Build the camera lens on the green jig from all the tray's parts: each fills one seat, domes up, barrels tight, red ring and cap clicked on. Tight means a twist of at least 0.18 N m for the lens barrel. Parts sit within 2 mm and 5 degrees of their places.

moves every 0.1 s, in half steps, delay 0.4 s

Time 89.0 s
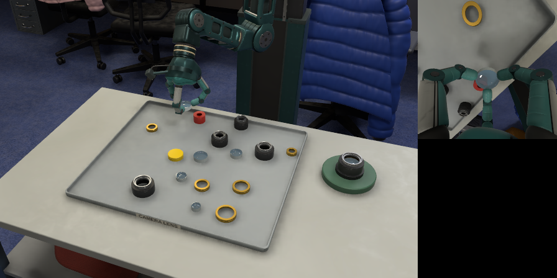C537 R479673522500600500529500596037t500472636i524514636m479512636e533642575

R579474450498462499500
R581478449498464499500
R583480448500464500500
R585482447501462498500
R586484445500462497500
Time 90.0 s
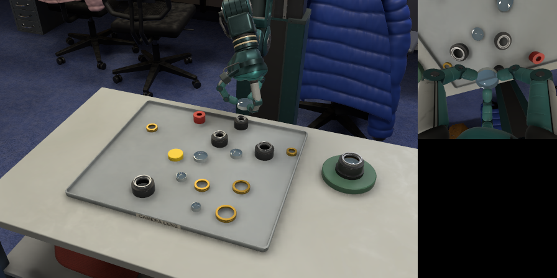C537 R523656496499600500461499592037t500472636i524514636m479512636e531640560

R592498440498472499500i497497498m502498499
R591502442498472499500i497496498m502498499
R592504440498474499500i497496498m502498499
R593510443498476499500i497497498m502498499
R591516442498478499500i497496498m502498499
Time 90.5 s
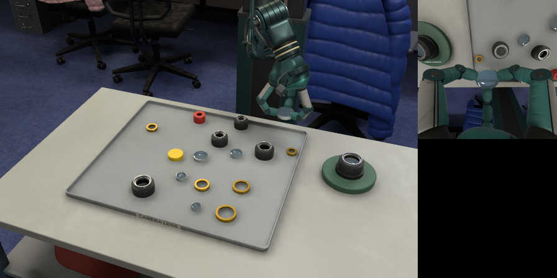C537 R547654481500600501435499576037t500472636i524514637m479512636e536636546

R586524445500480497500i497496498m502498499
R577532451500484497500i497496498m502498499
R551536467497490498500i497496498m502498499
R525536481i497496498m502498499
R506528495498498499500i497496498m502498499
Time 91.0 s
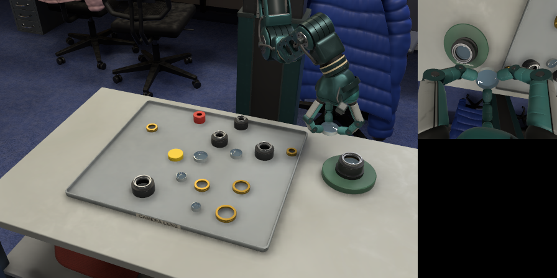C537 R571656466499600500419499559037t500472636i524514636m479512636e546629533

R500518500i498497498m501499499
R497510500t500502499i498497499
R498506499i498497499m501499500
Ri498497499m501499500
R500502500i498497499
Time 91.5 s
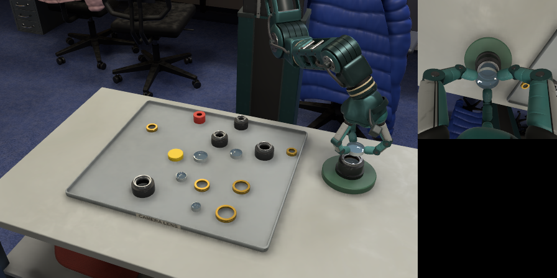C537 R583664459500600500415500552037t500472636i524514636m479512636e551625528

Ri497497498m501499499
Rt500502500m503498499
Ri498499500m503498499
Rt500501501i500500502m501499501
Rt500504501i497498502m504498501
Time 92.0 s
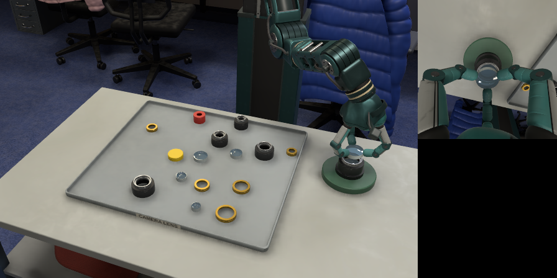C537 R583666459500600500414500552035t500473636i523513636m479512637e550625529

Rt500505501
Rt500505500i495497500m504497500
Rt500504500i495497500m505497500
R500500500t500504500i495497500m505497500
Rt500504500i495497500m505497500
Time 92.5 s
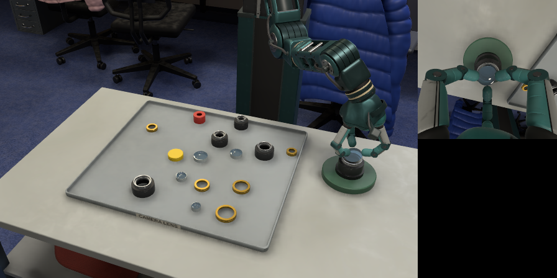C537 R583666459500600500414500552029t500476636i521512637m482511637e550626529

Rt500504500i495497500m505497500
Rt500505500i495497500m505497500
Rt500505500i495497500m505497500
Rt500505499i495497499m505497499
Rt500501499i500500499m499501499
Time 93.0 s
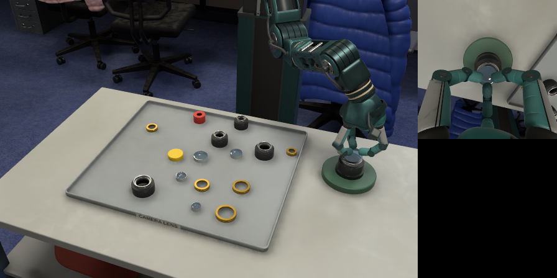C537 R583666459500600500414500552015t500482637i514508637m488507637e550626529

R500496500t500494500i507504499m491505499
R500492500t500494501i506503500m492505500
R501492498t500497500i504502500m495503500
Rt500494500i506504500m494504500
Rt500489501i510506500m490506500
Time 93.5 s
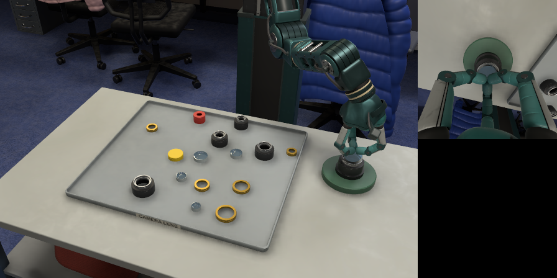C537 R583666459500600500414500552001t500489637i508505637m494504637e550626529

Rt500484500i514508500m486508500
Rt500487502i512507503m488507503
hold
hold
hold
